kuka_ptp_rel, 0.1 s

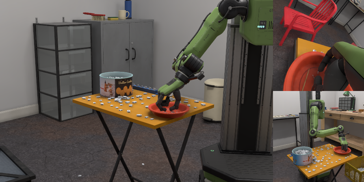R joints 3 37 106 -94 70, 450 -440 17, 1 -3 -100, 38 -92 4, 4, tips 18 34 106, 18 61 108, 6 44 74, -10 40 66. Torso joints 500. Base. Camera 1833 -432 444, -97 -10 -24, -10 99 1

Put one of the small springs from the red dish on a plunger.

PTP_REL {A1 -0.22, A2 0.04, A3 0.13, A4 0.05, A5 0.14}
GRIP(3.9)
SET_torso({t1 -4.7})
